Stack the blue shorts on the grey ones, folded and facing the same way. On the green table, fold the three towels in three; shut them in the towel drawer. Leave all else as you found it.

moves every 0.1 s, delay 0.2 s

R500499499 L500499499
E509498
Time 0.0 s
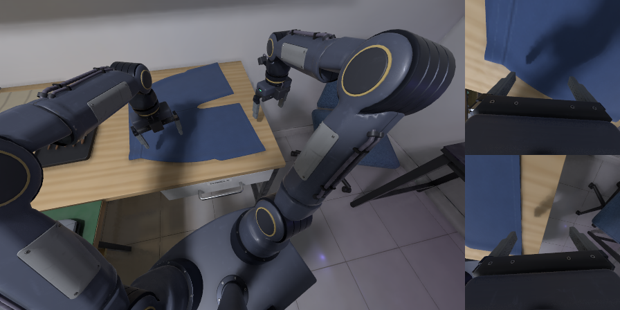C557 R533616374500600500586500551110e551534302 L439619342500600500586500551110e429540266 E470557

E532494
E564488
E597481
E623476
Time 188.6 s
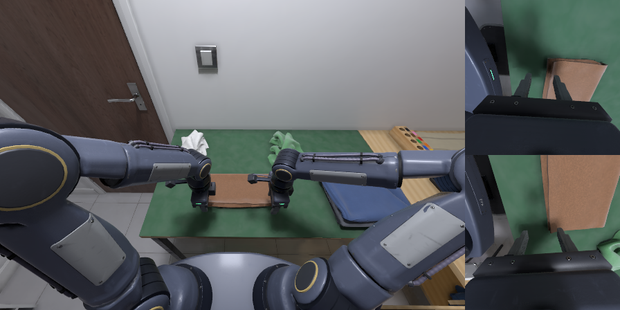C549 R535647320500600500500500600060e597554286 L474648320500600500500500600052e442534274 E500549

hold
hold
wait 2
R497508507504500500504 L501508507504500500504
R494516516507500500508 L503517515508500500508
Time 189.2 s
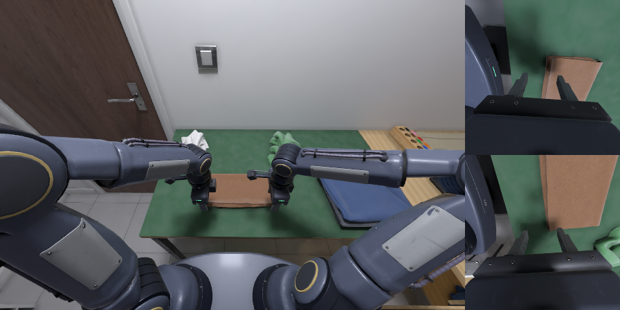C549 R535644320500600500500500600060e597553285 L475644320500600500500500600060e441533272 E500549

R492520519509500499500 L503521519509500500500
R492520517509500499500e495510521 L503520517509500500500
R495522511506500500500e498513521 L502522512
R498525507 L501524507
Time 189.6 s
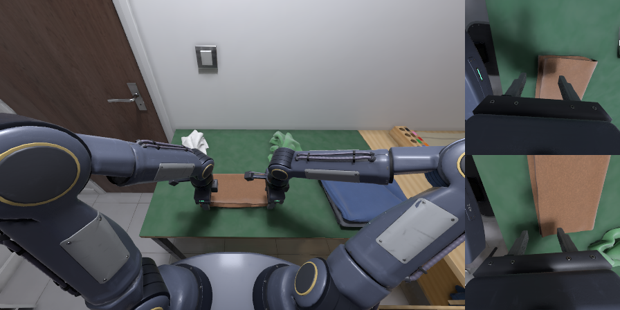C549 R533650326500600509500491600064e595556291 L476651326500600509500491600068e446534276 E500549

R500519503 L500519503e510507518
R500512500 L499513500e505505511
R500507498 L499508499501500500500e504503506
R499507499 L500507499
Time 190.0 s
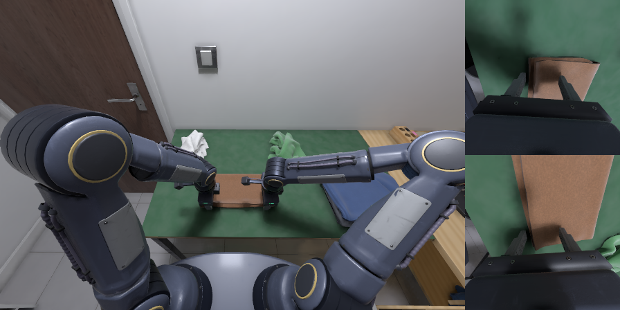C549 R531660330500599514500486599068e594561299 L476660329500599513500487599068e452537284 E500549

R499508500 L500508499
R500507500 L499507499
R500504499 L499504499
R500503499
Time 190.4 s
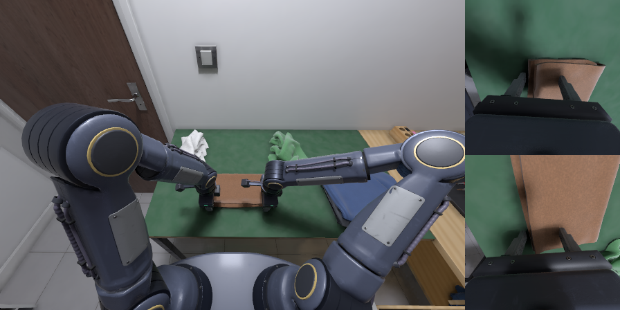C549 R531663330500599514500486599068e594563302 L476664330500599514500486599068e455538287 E500549

hold
hold
R500503500500500500494 L500503500500500500494
R500502501501500500488 L500503501501500500488
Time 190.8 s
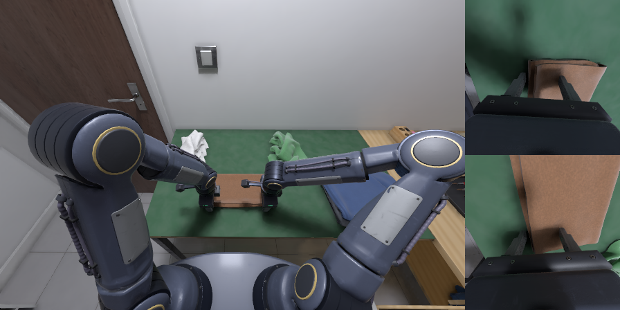C549 R531664330500599513500487599067e594563303 L476664330500599514500486599068e455539288 E500549

R500502501501500500500
R500502502501500500482 L499502502501500500481
R500502504 L499502502
R500501503501500500491 L499502502500500500494
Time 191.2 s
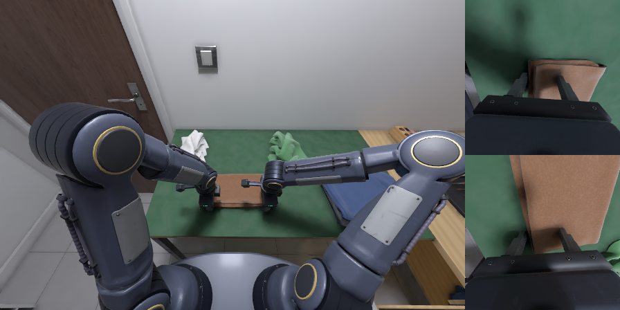C549 R531664330500599513500487599065e594563303 L476664331500599514500486599056e455539288 E500549

R500501502 L499501503
R500501501500500500494 L499501501500499500494
L499501502
R500501500499500500494 L499501501500500500493
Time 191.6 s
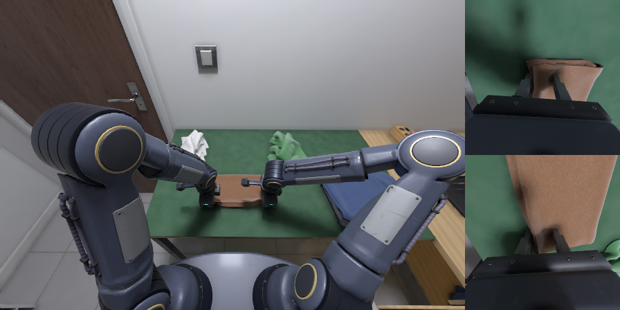C549 R531664331500599514500486599042e594564303 L476664331500599514501486599043e455539288 E500549

R500501501
R500501500499500499494 L499502500499500500494
R500501501 L499502501
R500501500499500500493 L499501501499500500493
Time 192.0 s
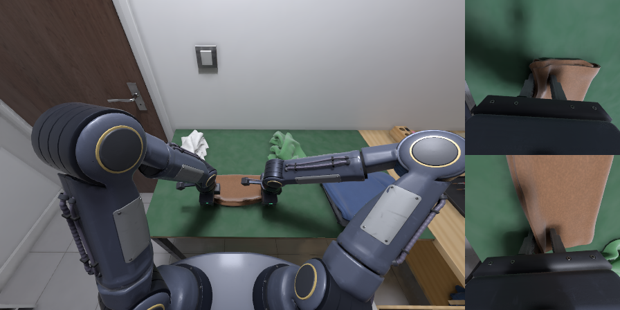C549 R531664332500599514500486599031e594564303 L476664332500599515500485599031e455539288 E500549

hold
R501501499499500500493 L498502501499500501492
R501501500
R501502500499500499492 L498502501500500500492
